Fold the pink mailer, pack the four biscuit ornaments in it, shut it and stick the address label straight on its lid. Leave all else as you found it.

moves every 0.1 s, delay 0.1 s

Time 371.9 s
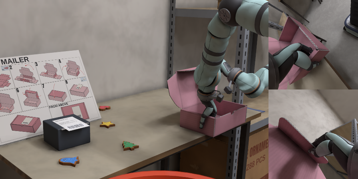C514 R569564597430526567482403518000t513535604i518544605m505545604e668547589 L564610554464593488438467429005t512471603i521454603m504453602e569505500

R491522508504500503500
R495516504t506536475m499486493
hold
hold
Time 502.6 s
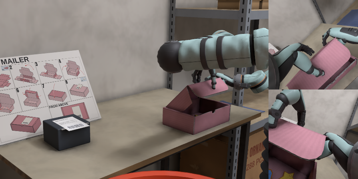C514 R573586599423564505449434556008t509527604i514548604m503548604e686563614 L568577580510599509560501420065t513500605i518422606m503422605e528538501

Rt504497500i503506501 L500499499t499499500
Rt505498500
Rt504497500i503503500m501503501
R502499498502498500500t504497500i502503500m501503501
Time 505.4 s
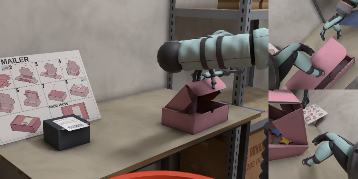C514 R576594617473595486404473503063t513502604i518577605m503577605e668516621 L568577580510599509560501420066t513500604i518422606m503422605e528538501

hold
R501499499500500500500
R502499499
Lt499499501
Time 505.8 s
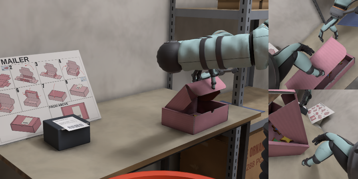C514 R573596618482597484402481493066t513500604i518578605m503579605e661514619 L568577580510599509561501420065t513500604i518422606m503422605e528538501

hold
hold
R500498498
hold
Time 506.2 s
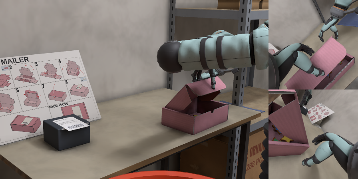C514 R573597618482597484402481493066t513500604i518578605m503579605e661514619 L568577580510599509561501420065t513500605i518422606m503422605e528538501

Lt500499500
Lt500499499
hold
hold
R494510493500499500500
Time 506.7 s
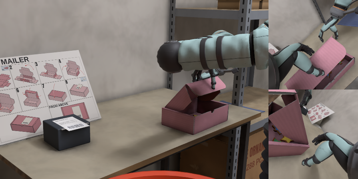C514 R573596618482597484402481493066t513500604i518578605m503579605e661514619 L568577580510599509560501420065t513499605i518422606m503422605e528538501

R488521488500498500500 Lt499499500
R491520487
R497514488 L500500499501500500500
R500508490 L502503497504500503500t499500500
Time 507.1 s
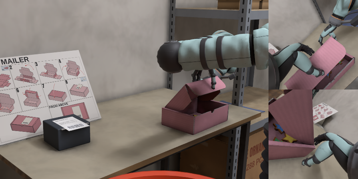C514 R570603614483597483402481491066t513500604i518578605m503579605e657520618 L568577580510599509560501420065t513499604i518422606m503422605e528538501

R501504493 L504507495507499506500
L505511493510499508500
R501499498 L505514493512499509500
L502514497509499506500
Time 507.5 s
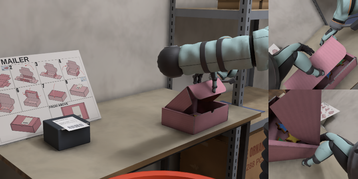C514 R570606611482597483402481491066t513500604i517579605m503579605e656523618 L569580578503598519561513422065t513500604i518422606m503422605e528542499

L498513502503500502500t499499501
L494512506498500498500
L492511508496500496500
L495511505498500499500
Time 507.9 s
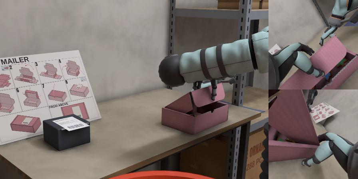C514 R570606611482597483402481491066t513500604i517579605m503579605e657523618 L568585579498597525561521423067t512501604i518422606m503422605e529548498

L499511500502500502500
Ri501499501 L503512496503500502500t500495501i500501500m500501500
L505513494502500502500t501489501i500504500m500503500
L504509495t501491501e501504499
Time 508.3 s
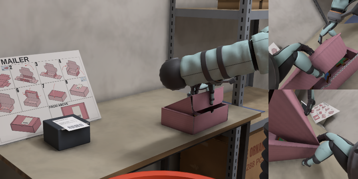C514 R570606611482597483402481491067t513500604i517579605m503579605e656523618 L567590580499597524561519423070t512504604i518422605m504421605e530551497

Ri502497500 Lt500493501m500506501
L502502499
hold
Lt500493501m500505501
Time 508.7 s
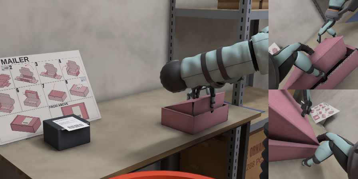C514 R570606611482597483402481491066t513500604i518579605m503579605e656523618 L568593579497597526560522424069t513502605i518422605m504419605e530552497

L500502497497500499500
L498504493494500500500
L496505491491499499500
L496507493489499496500
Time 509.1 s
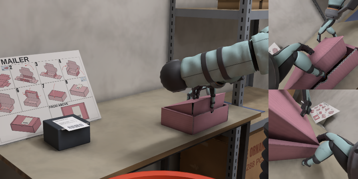C514 R570606611482597483402481491066t513500604i518579605m503579605e656523618 L568593579496597524560521423068t513501605i518422605m505418605e530551497

Ri500498500 L495508497489499494500
Ri499498500 L494510501489499492500t500490501i499506501m498509500
L495509503491500493500
Ri500498501 L497506502494500495500t501486501i500505500
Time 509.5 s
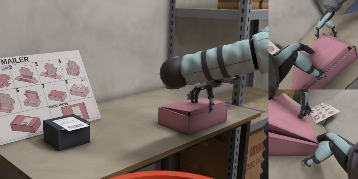C514 R570606611482597483402481491066t513500604i518579605m503579605e656523618 L566595577500599511561509421072t512504604i518423605m506416605e530549498

Lt500492501i501500500m499505501
Lt500492501i500501500m499505501
Lt500492500i500502500m499506501
R499493502 L498494496t500490500i500503500m499507501
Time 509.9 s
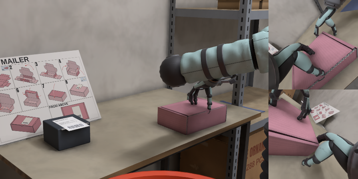C514 R570606611482597483402481491066t513500604i518579606m503579605e656523618 L565596578505600505561501421063t513499605i518427606m505420604e530548499

R498479507 L493473492
R497469508502498500500t500503500i500501500m500499500 L486457488500499502500t500502500i500496500m499501501
R500469502504494500500t500510501i500497500m500497500 L479456482502498506500t500506499
R502473498505492500500t500502500i500501499m500498500 L471466476503498508500t500503499i500498499m500501500
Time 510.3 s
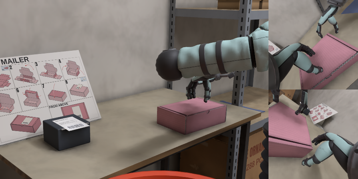C514 R569599614483597484402481490065t513500604i518577606m503579605e656516618 L561586575504600505562501421052t513492605i518429606m504426605e527541496

R502480497506492500500t500501500i500498499m500497500 L463480472503498510500i500501500
R501486497506492500500t500501500i500497500m500495500 L458490470503497511500t500497500i500503500m500504500
R500488497506493500500t500501500i500499500m500499500 L457495470503497511500t500495500i500503500m500502500e492490457
R500487497505493500500t500508500i500495500m500498500 L457497470503497511500t500498500i500501500
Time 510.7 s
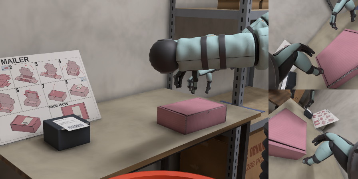C514 R569591614484598490405482476058t513504605i518575605m503575605e656508616 L545577564489599510563515424055t513495604i518427605m504427605e521534480

R501488496505492500500t500503500m500496500 L457496470503497511500t500499500m500501500
R500488495505492500500t500503500i500495500m500495500 L457496470503497511500t500493500i500505500m500503500
R499488494506493500500t500503500i500495500m500495500 L457497470503497511500t500498500i500501500m500502500
R498490494505493500500i500495500m500495500 L458497470503498511500t500495500i500505500m500505500
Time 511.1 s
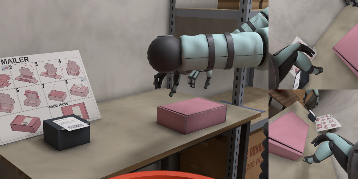C514 R569586612484599497408484464049t513509605i518570605m503571605e655503615 L525576551473595514563529428049t513491604i518429605m504429605e520530460

R497491493505493500500t500503500i500495500m500495500 L458497470504498511500t500496500i500505500m500505500
R497491493505493500500t500504500i500495500m500495500 L457497471504497511500m500505500e509485468
R497491492505492500500i500496500m500495500 L457497471503497511500t500496500i500505500m500505500
R496493492505492500500t500504500i500495500m500495500 L458496471503497510500t500496500i500505500m500505500
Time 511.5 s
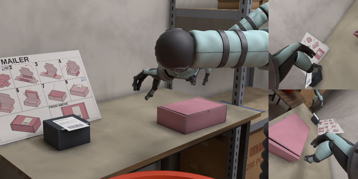C514 R567582610485599503413488453039t513512605i518564605m503565605e653499613 L505575538457588518560543432038t513486604i518435605m504434605e524524443

R495493492506493500500t500505500i500496500m500496500 L457497470504497510500i500505500m500505500
R497494493504494501500t500505500m500497500 L457497470504497511500t500499500i500501500m500501500
R499496496502497501500t500504499i500498499 L458497471504497511500t500493499i500505499m500503499
R501498499t501510498i500493499m500496499 L458497472503497511500t499500500i500501500m500501500
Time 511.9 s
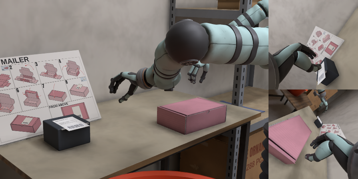C514 R565579606484598509418491443029t513518605i518559605m503560605e650497610 L484574524443580520555555437030t513482605i518440605m504440605e529520433

Rt500501500i500500501m500499500 L457497471503497511500t500493499i500506499m500503499
Ri500502501m500501500 L467497476503498509500t500501500i500499500m500500501
L485497488
Lm500499500
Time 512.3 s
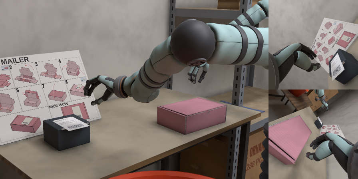C514 R565579606483598509419492442023t513522604i518557606m503558605e650497610 L466573513431569522548566442022t513478604i518444605m504442605e531520429

L502498500500500501500
L502498501
hold
hold
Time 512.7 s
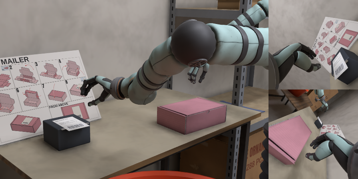C514 R565579606483598509419492442026t513520605i518559606m503559605e650497610 L465573512430568522547567442026t513480604i518441605m504441605e531520429

hold
R502498500
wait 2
R502499500
hold
L501500499
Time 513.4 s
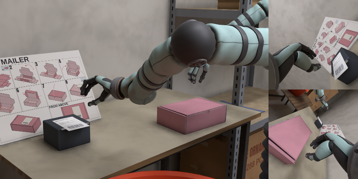C514 R565579606483598509419492442026t513520605i518559606m503559605e650497610 L465573512430568522547567442026t513480604i518441605m504441605e531520429

L502512498504499503500e496510506
L503526497507499506500e495525506
L503532497509500508500e495534507
L502535495509500508500e497539508
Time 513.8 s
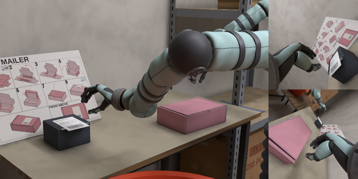C514 R565579606483598509419492442026t513520605i518559606m503559605e650497610 L465579512427564525544572446027t513480604i518441605m504441605e529525431

L500534497509500508500e499541509
L496531500509499507500
L488522504506499505500
L480511508
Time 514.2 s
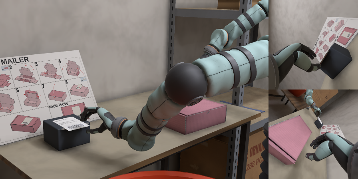C514 R565579606483598509419492442026t513520605i518559606m503559605e650497610 L463595511420550533535584458027t513480604i518441605m504441605e529542435

L482504508
L488500506500500500500
hold
L500497500
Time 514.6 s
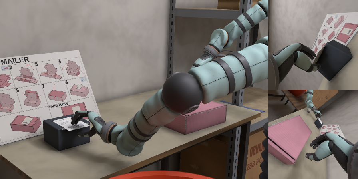C514 R565579606483598509419492442026t513520605i518559606m503559605e650497610 L456598514419549534534585459027t513480604i518441605m504441605e528549440

L501497500t500499500i500501500m500502500
Lt500496500i500504500m500504500
Lm500504500
Lt500496500i500504500m500505500
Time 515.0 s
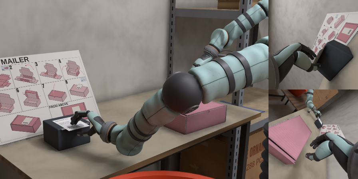C514 R565579606483598509419492442026t513520605i518559606m503559605e650497610 L455598514419549534534585459022t513478604i518444605m504443605e528549441

Lt500497500i500504500m500504500
Lt500497500i500504500m500505500
Lt500497500i500504500m500505500
Lt500497500i500504500m500505500
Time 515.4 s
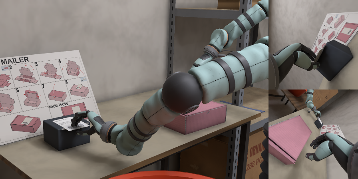C514 R565579606483598509419492442026t513520605i518559606m503559605e650497610 L455598514419549534534585459014t513475604i518448605m504448605e528549441

Lt500497500i500504500m500505500
Lt500497500i500505500m500505500
Lt499496500i500499500m500505500
Li500499500m500501500
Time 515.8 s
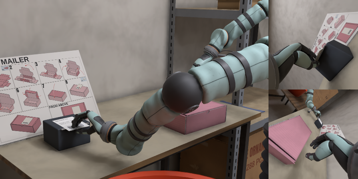C514 R565579606483598509419492442026t513520605i518559606m503559605e650497610 L455598514419549534534585459006t513471604i518451606m504454605e528549441

Lt500496500m500500499
Lt500496500
hold
Lt500498500i500502500
Lt500497499i500504499m500502500
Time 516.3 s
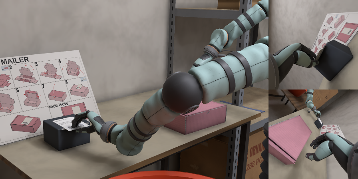C514 R565579606483598509419492442026t513520605i518559606m503559605e650497610 L455598514419549534534585459002t513467605i518450606m504454605e528549441

Lt501493497i500507497m500504498
hold
Li500506498m500504498
hold
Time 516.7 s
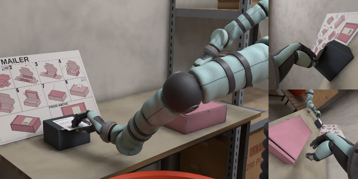C514 R565579606483598509419492442026t513520605i518559606m503559605e650497610 L455597514419548534534585459000t513465604i518452605m503454605e528549441

hold
L504476499
L509454498
R502498500500500500500 L517447501e500462484
L524449506e500466490
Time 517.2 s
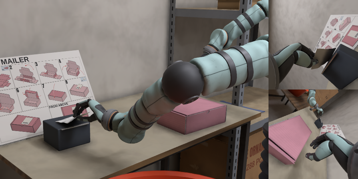C514 R565579606483598509419492442026t513520605i518559606m503559605e650497610 L458586514420549534534585459000t513464603i518454605m503456604e528542437

R502498500 L531457512e501474493
L537466518t500495499
L542478524
L545490527
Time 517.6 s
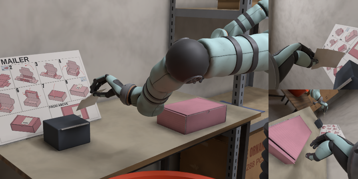C514 R565579607484598509419492442026t513520605i518559606m503559605e650497610 L472569520419549533534585459000t513464603i518454605m503456605e528529433

L546495529
L546497529500501501500e494523519
L546498529e494526523
L546499530501501500500e496531526
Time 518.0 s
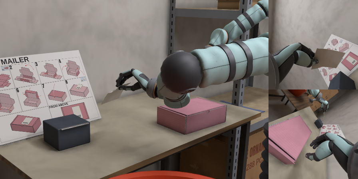C514 R565579607484598509419492442026t513520605i518559606m503559605e650497610 L492568533419548534533585459000t513464604i518454605m503456605e527537438

L546499530e498534530
L546498529500501500500e501535533
L546499528e505537536
L546498529500501501500e508536540
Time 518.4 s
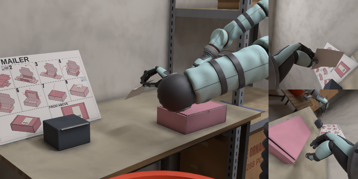C514 R565579607484598509419492442026t513520605i518559606m503559605e650497610 L512568546420549535534585459000t513464604i518454605m503456605e526551451

L546499529e512535543
L546499529e517533545
L546498529500501500500e520529545
L546499529e524525545
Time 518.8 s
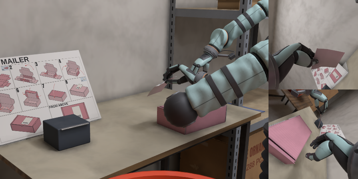C514 R565579607484598509419492442026t513520605i518559606m503559605e650497610 L532568559420548535533585458000t513464604i518454605m503456605e532568469

L545502529t499495498m500503499e527522544
L544504530e529517542
L540511531e530514538
L533516530e528510532
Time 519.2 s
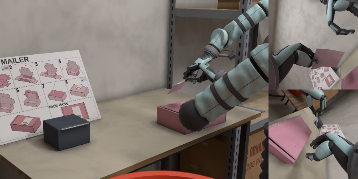C514 R565579607483598509419492442026t513520605i518559606m503559605e650497610 L551570573420548535533585458000t513464604i518454605m503456605e544578489

L519511519
L506503505
hold
hold
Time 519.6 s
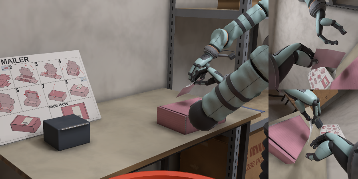C514 R565579607483598509419492442026t513520605i518559606m503559605e650497610 L559574580420548535533585458000t513464604i518454605m503456605e552581498

L500499499500501500500
hold
L499503498498501503500
L497510497494503508500
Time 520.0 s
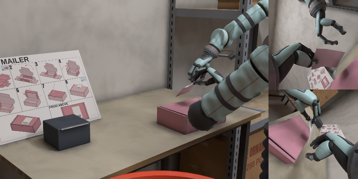C514 R565579607483598509419492442026t513520605i518559606m503559605e650497610 L558575580420548536532585458000t513464604i518454605m503456605e552581498

L498514496494503508500
L501514495
L504514494
R501499498 L507513492
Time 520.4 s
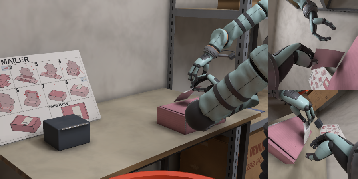C514 R565579607483598509419492442026t513520605i518559606m503559605e650497610 L558581578417543535523584452000t513464604i518454605m503456605e550580496

R497500494 L507510491e502504496
R490502486501500499500 L505506494
R484504482 L502504496
R483505481501499499500 L501504496
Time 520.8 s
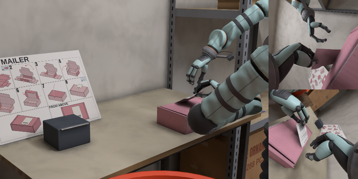C514 R562580603484598510419493442026t513520605i518559606m503559605e647497609 L560585575417543535523584452000t513464604i518454605m503456605e551582494

R484505480501499499500 L502504497
R485505480502499499500 L503503497
R485505481 L503503497
R484504480501499499500 L503503497
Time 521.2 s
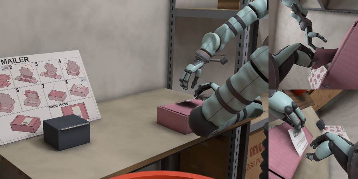C514 R555583595486598512419496441026t513520605i518559606m503559605e638498603 L561588574417544535524584451000t513464604i518454605m503456605e552584493

R488508484 L503505496
R495516491 L503508495
R500520497 L503508496
R502518500 L503504498
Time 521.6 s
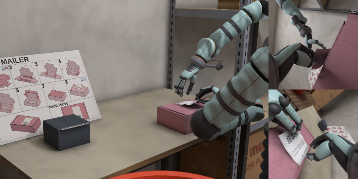C514 R550588589487598512420497440026t513520605i518559606m503559605e632501599 L562591573417544535524584452000t513464604i518454605m503456605e553585491

R502515500
R502514499
R501510499
R501505499
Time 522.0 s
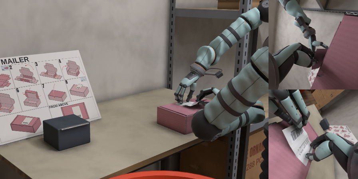C514 R550596589487598512420496440026t512520604i518559606m503559605e631507600 L562592572417544535524584452000t513464604i518454605m503456605e554586491

hold
hold
R501505500 Lt499497499i500502500m500502499
Lt501500500i500499500m500501500
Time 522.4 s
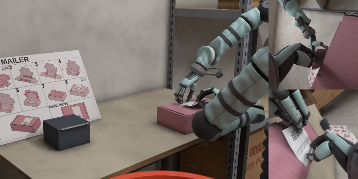C514 R550596589487598512420497440026t512520604i518559605m503559605e630507600 L562592572417544535524584452000t513464604i518454605m503456605e554586491

Rt501499500 Lt500501500m500499500
Rt502499500 Lt500502500i500498500m500498500
Li500499500
Ri500501500
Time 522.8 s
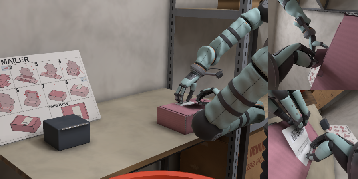C514 R550596589487598512420497440026t512520604i518558605m503559605e630508600 L562592572417544535524584452000t513466604i518452605m503455605e554586491

Rt502500501 Lt500503500i500498500m500497500
Lt500503500i500499500
Lt499503500
hold
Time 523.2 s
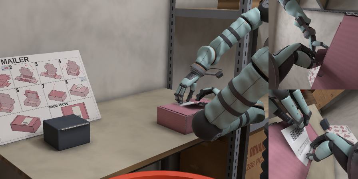C514 R550596589487598512420497440026t512520604i518559605m503559605e630508600 L562592572417544535524584452005t514468604i518451605m503452605e553586491

R501505500500500500500 L501499499t499505500i500498500m500496500
Rt503499501 Lt499506500i500497500
Ri501500500 Lt498506500
Rt503498501 Lt498505500
